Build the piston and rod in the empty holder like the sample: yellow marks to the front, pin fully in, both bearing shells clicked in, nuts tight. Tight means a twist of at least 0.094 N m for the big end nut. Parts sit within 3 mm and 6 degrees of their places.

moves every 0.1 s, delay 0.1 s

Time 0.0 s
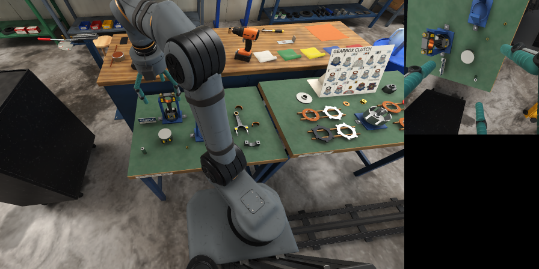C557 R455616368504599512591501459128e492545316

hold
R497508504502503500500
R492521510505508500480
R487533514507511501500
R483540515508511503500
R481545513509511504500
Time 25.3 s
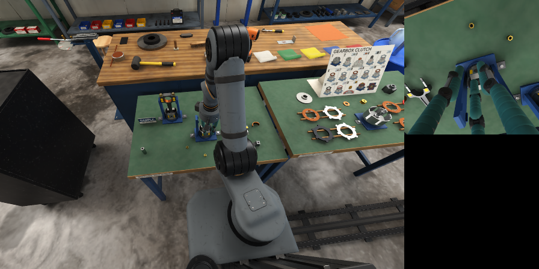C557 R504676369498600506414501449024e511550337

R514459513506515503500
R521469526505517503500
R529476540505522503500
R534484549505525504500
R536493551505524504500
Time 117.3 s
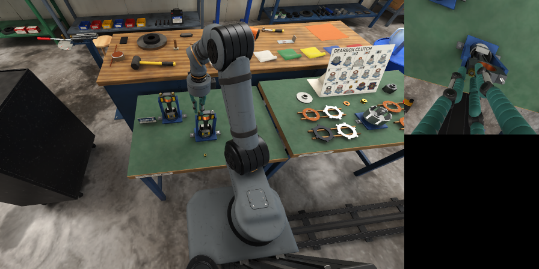C557 R491659385501600499515500599021e511553341

R500500500500447501500
R500500500500446501500
R500500500500447500500
R500500500500447500500
R500500500500446500500
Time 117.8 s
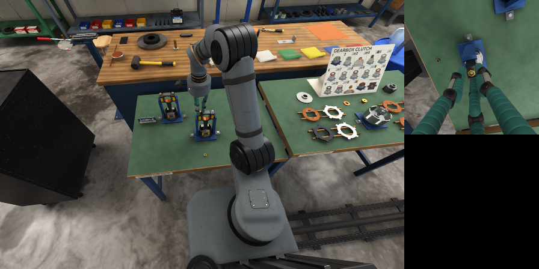C557 R491659385501600499425501566021e513553341

R500500500500446500500
R500500500500446500500
R500500500500446500500
R500500500500446500500
R500500500500446500500
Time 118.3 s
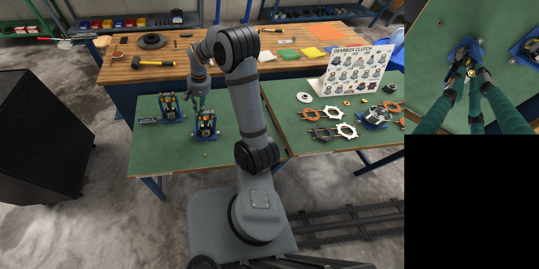C557 R491659385501600500404501472021e515554341

R500500500500446500500
R500500500500447500500
R500500500500447500500
R500500500500446500500
R500500500500446500500
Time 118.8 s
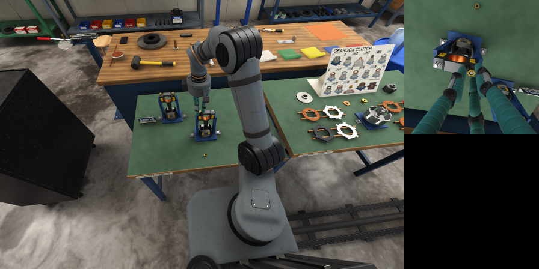C557 R491659385501600500473500404021e517555341

R499500500500446500500
R500500500500446500500
R500500500500446500500
R500500500500447500500
R500500500500447500500
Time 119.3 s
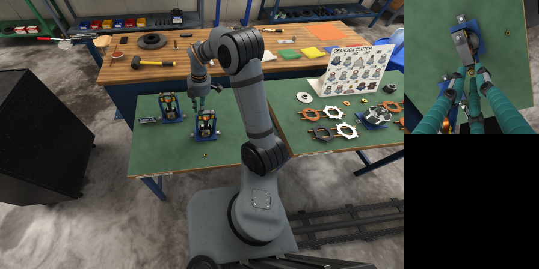C557 R491659385500600500567500426021e518556342

R500500500500450500500
R500500500500469500500
R500500500500489500500
R500500500
R500500500500500500479
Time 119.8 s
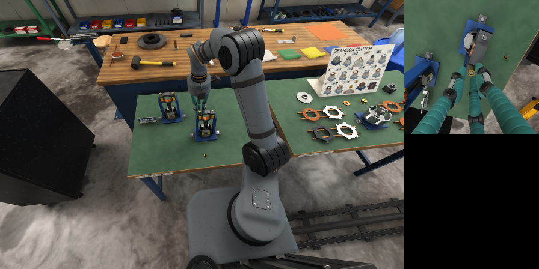C557 R491659385500600499594500465021e518556342

hold
hold
hold
hold
hold
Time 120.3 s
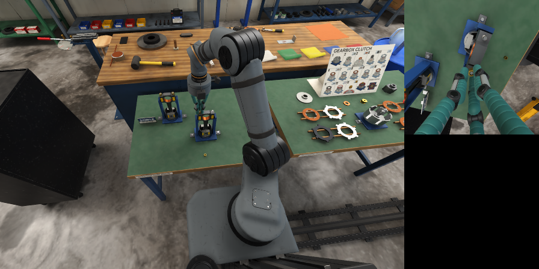C557 R491659385500600499594499465012e518556342

hold
hold
R500500500500504500500
R500500500500522500500
R500500500500542500500
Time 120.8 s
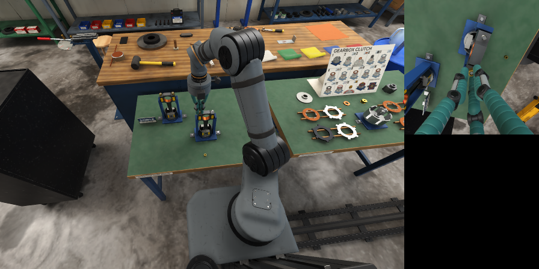C557 R491659385500600499588500452011e518556342

R500500500500552500500
R500500500500553500500
R500500500500554500500
R500500500500554500500
R500500500500554500500e500501500
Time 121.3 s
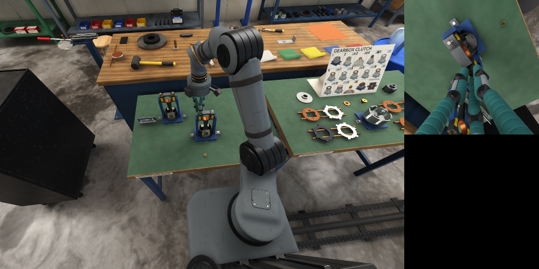C557 R491659385500600500508500400011e517555342

R500500500500553500500
R500500500500554500500
R500500500500554500500
R500500500500554500500
R500500500500554500500
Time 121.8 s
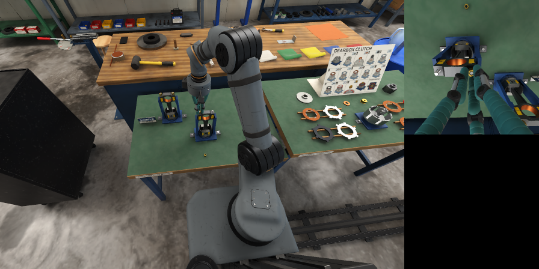C557 R491659385501600499420500440011e516555341

R500500500500554500500
R500500500500554500500
R500500500500554500500
R500500500500554500500
R500500500500554500500
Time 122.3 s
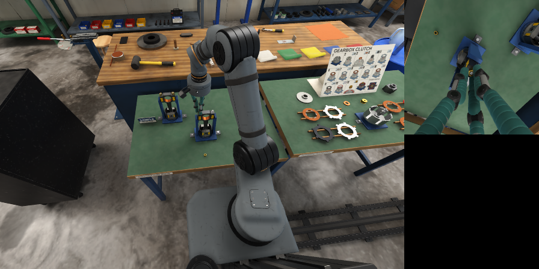C557 R491659385500600499407501536011e514554341

R500500500500553500500
R500500500500553500500
R500500500500554500500
R500500500500554500500
R500500500500554499500
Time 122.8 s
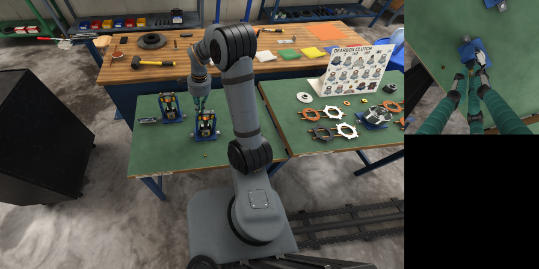C557 R491659385500600499480501598011e512553341

R500500500500553499500e498499500
R500500500500554500500
R501500501500554500500
R500500500500550500500
R500500500500531500500
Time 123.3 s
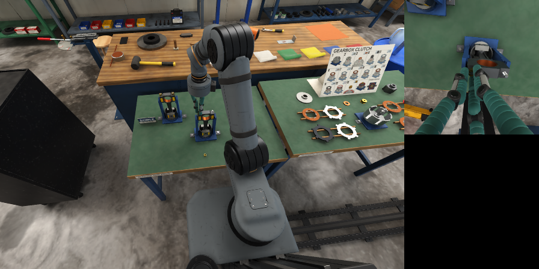C557 R491659385500600500571500571011e510553341

R500500500500511500500
R500500500500502500500
hold
hold
R500500500500500500510
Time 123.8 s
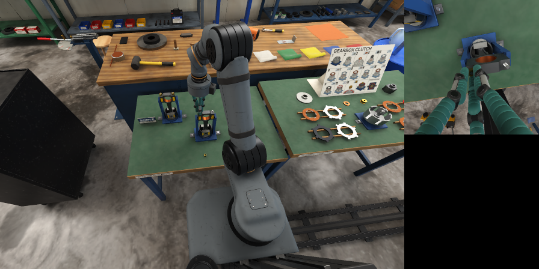C557 R491659385500600500577500563011e510552340

R500500500500500500509
hold
hold
R500500500500496500500
R500500500500478500500
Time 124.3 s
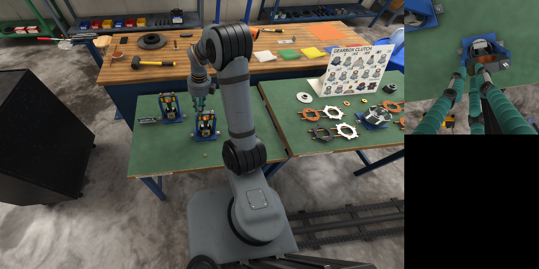C557 R491659385500600500576500565021e510552340

R500500500500458500500
R500500500500448500500
R501500500500446500500
R500500500500446500500
R500500501500446500500
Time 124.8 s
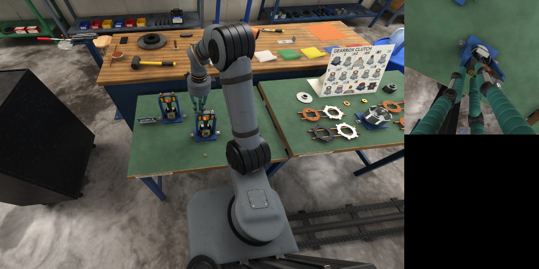C557 R491659385501600499496501600021e512553341

R500500501500446500500
R500500500500447500500
R500500499500446500500
R500499500500446501500
R500499500500446501500
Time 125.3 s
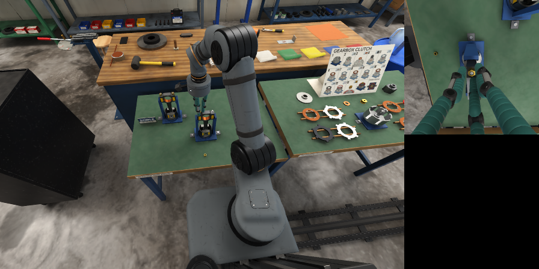C557 R491659385501600499413501550021e514554341

R500500500500446500500
R500500500500446500500
R500500500500446500500
R500500500500446500500
R500500500500447500500
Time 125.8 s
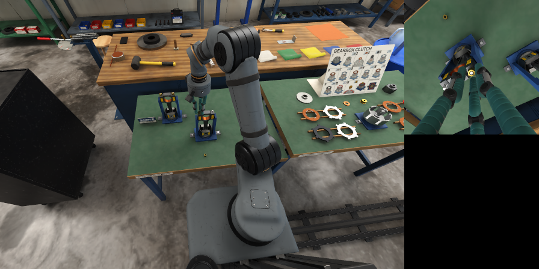C557 R491659385501600500412500453021e515555342

R500500500500447500500
R500500500500446500500
R500500500500446500500
R500500500500446500500
R500500500500446500500
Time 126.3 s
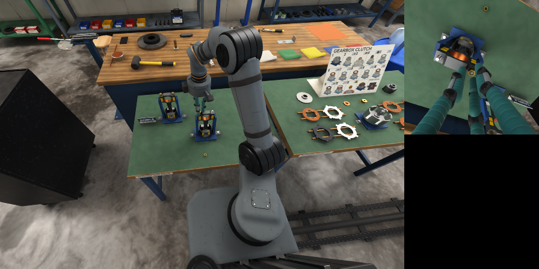C557 R491659385501600500492500400021e517555342

R500500500500446500500
R500500500500447500500
R500500500500446500500
R500500500500446500500
R500500500500450500500
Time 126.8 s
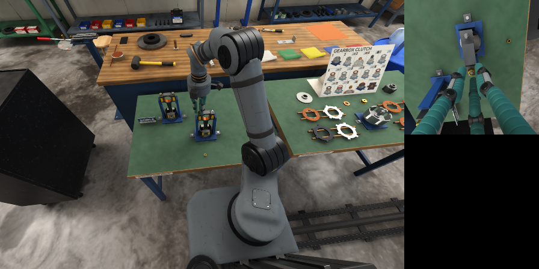C557 R491659385500600499580499440021e518556342

R500500500500468500500
hold
hold
R500500500500500500479
hold
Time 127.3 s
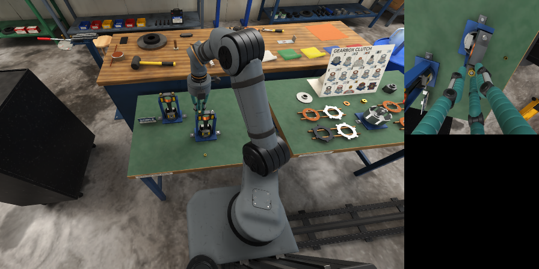C557 R491659385500600499594499465020e518556342

hold
hold
hold
hold
hold
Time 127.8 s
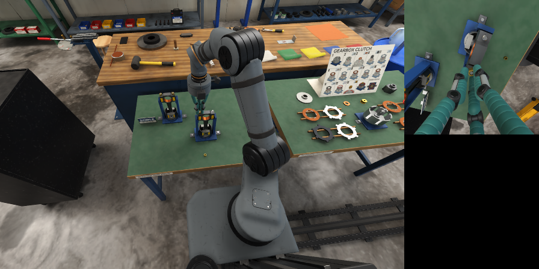C557 R491659385501600499594499465012e518556342

hold
R500500500500504500500
R500500500500523500500
R500500500500543500500
R500500500500552500500
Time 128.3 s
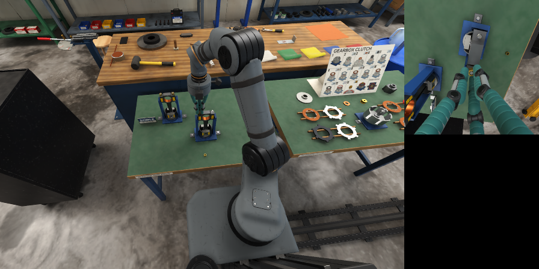C557 R491659385500600499577499436011e518556342

R500500500500553500500
R500500500500554500500
R500500500500554500500e501501500
R500500500500554500500
R500500500500554500500
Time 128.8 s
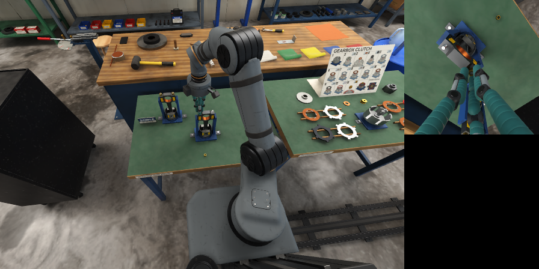C557 R491659385501600499489500401011e517556342

R500500500500554500500
R500500500500554500500
R500500500500554500500
R500500500500554500500
R500500500500554500500
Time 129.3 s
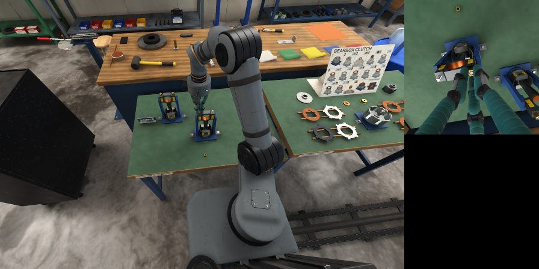C557 R491659385500600499410500457011e516555342

R500500500500554500500
R500500500500553500500
R500500500500553500500
R500500500500554500500
R500500500500554500500
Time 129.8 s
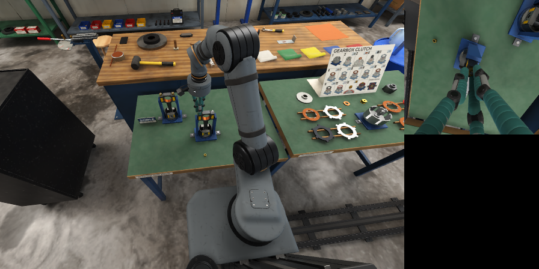C557 R491659385500600499416501553011e514554342

R500500500500554500500
R500500500500554499500
R500500500500553499500
R500500500500553500500
R500500500500554500500
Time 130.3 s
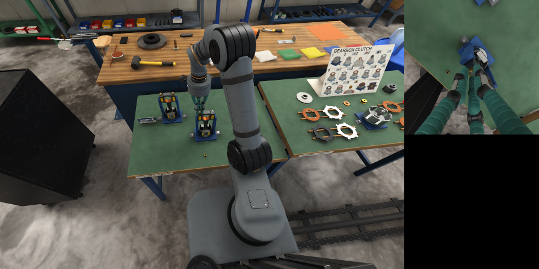C557 R491659385500600499500501600011e512553341

R500500501500554500500
R500500500500554500500e498500499
R500500500500549499500
R500500500500531500500
R500500500500512500500
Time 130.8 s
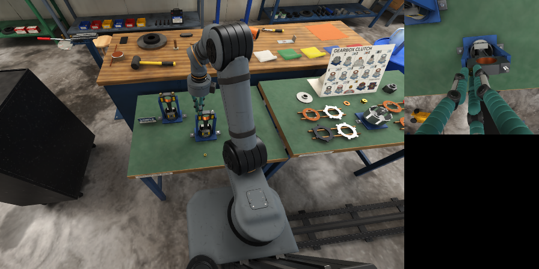C557 R491659385500600499576500565011e510552340

hold
hold
R500500500500499500510
R500500500500499500509
hold
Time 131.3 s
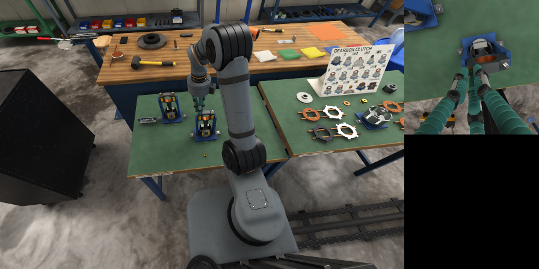C557 R491659385500600499577500564018e510552340

hold
R500500500500497500500
R500500500500478500500
R500500500500458500500
R500500500500448500500
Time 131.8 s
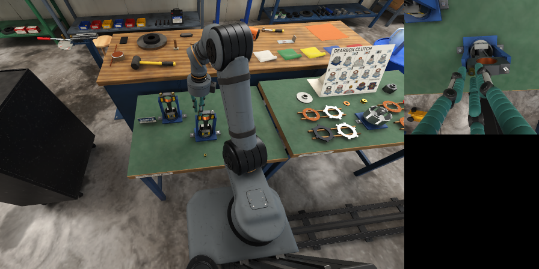C557 R491659385500600499553500584021e511553341

R500500500500446500500
R500500500501445500500
R500500500500446500500
R500499500500447500500
R500500501500446500500
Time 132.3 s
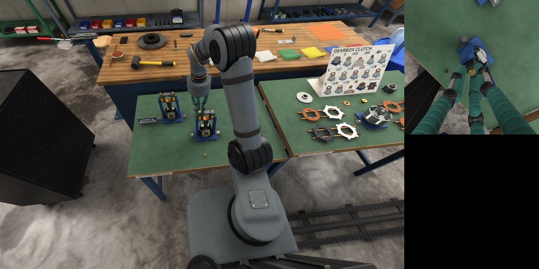C557 R491659385501600500457501590021e513553341

R501500500500446500500
R500500500500446500500
R500500500500447500500
R500500500500447500500
R500500500500446500500
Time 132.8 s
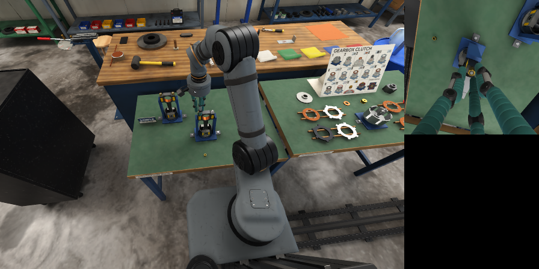C557 R491659385501600500401501512021e514554341

R500500500500446500500
R500500500500447500500
R500500500500446500500
R500500500499446500500
R500500500499447500500
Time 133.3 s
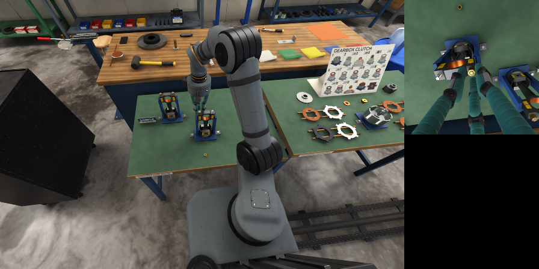C557 R491659385501600500437500422021e516555342

R500500500500446500500
R500499500501446500500
R500499500500446500500
R500500500500447500500
R500501500500447500500
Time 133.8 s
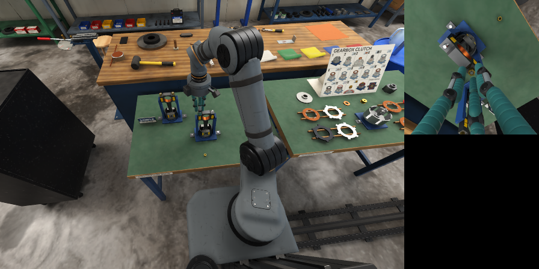C557 R491659385500600500532500405021e517555342

R500500500500446500500
R500500500500446500500
R500500500500450500500
R500500500500468500500
hold
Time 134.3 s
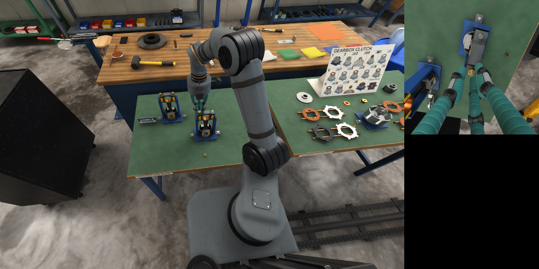C557 R491659385500600499593499464021e518556342

hold
R499500500500500500479
hold
R500500500
hold
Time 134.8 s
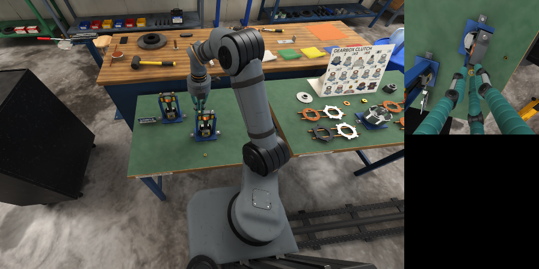C557 R491659385500600499594499465013e518556342

hold
hold
hold
hold
R500500500500504500500
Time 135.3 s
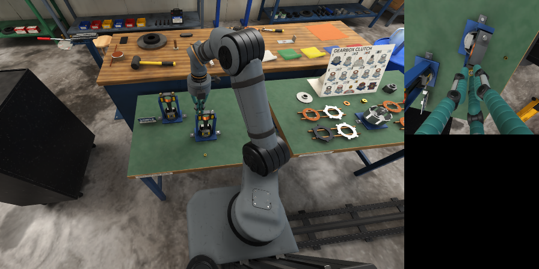C557 R491659385500600499594499465011e518556342

R500500500500523500500
R500500500500544500500
R500500500500554500500
R500500500500556500500
R500500500500555500500
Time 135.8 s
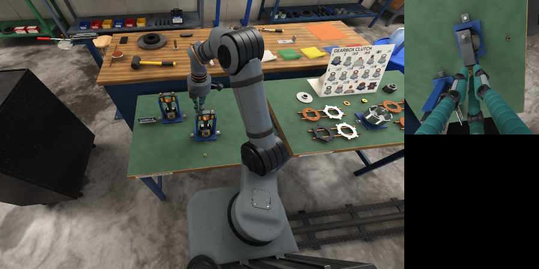C557 R491659385500600500544499410011e517555342

R500500500500555500500e501501500
R500500500500556500500
R500500500500556500500
R500500500500555500500
R500500500500555500500
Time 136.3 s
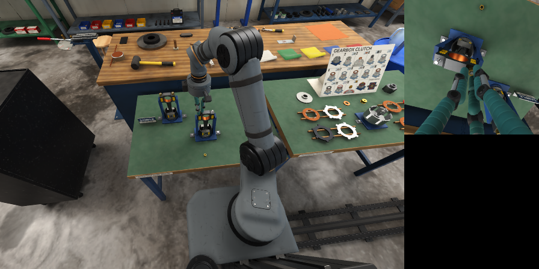C557 R491659385501600500445500416011e516555342

R500500500500555501500
R500500500500556501500
R500500500500556500500
R500500500500555500500
R500500500500555500500
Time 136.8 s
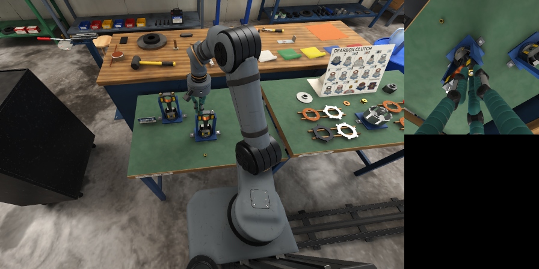C557 R491659385500600500400500504011e515554341

R500500500500556500500
R500500500500556500500
R500500500500555500500
R500500500500556500500
R500500500500556500500
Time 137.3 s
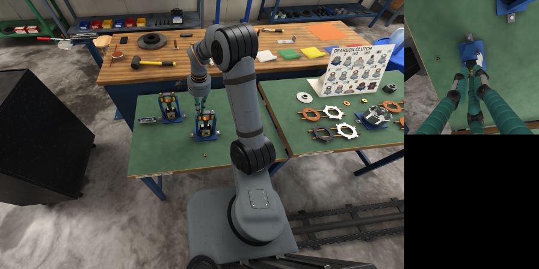C557 R491659385500600499453501588011e513553341

R500500500500556500500
R500500500500551500500
R500500501500532500500
R500500501500513500500
hold
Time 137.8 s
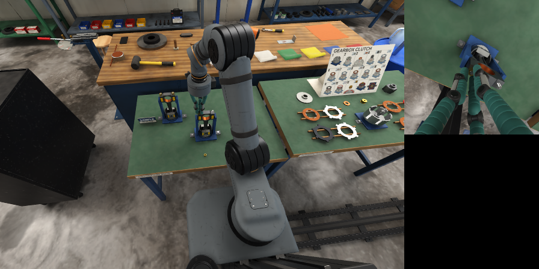C557 R491659385500600500521500598012e511553341

hold
R500500501500500500511
hold
hold
hold
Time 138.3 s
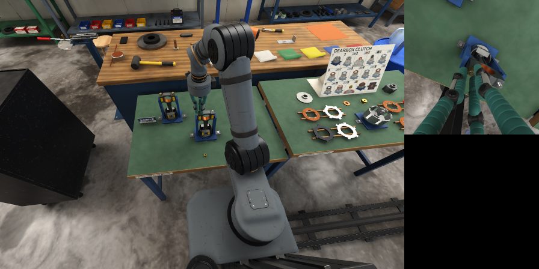C557 R491659385500600500521500598023e511553341

R500498499
R501489498500499500500
R502479497501495500500
R505474493504485501500
R507475487506476502503e522483473
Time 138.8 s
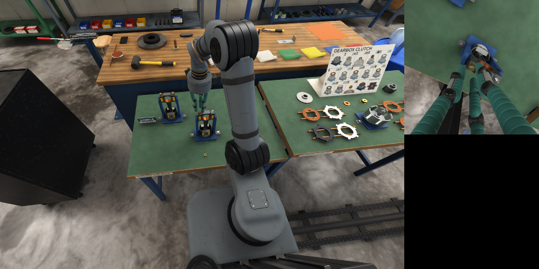C557 R492652384499600502511498599023e514549335

R508481485507472503500e525484472
R509489487508471503500
R507500487510466503500
R506509486511461502500
R507517484510457499500
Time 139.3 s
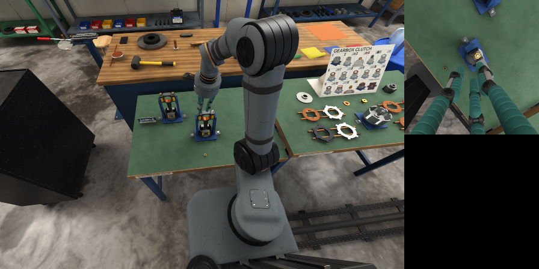C557 R496648376488598516453480586026e527542321

R508525483508454496500
R506534481505453493500
R504539480502453490500
R503545478499454489500
R503549477498456489500
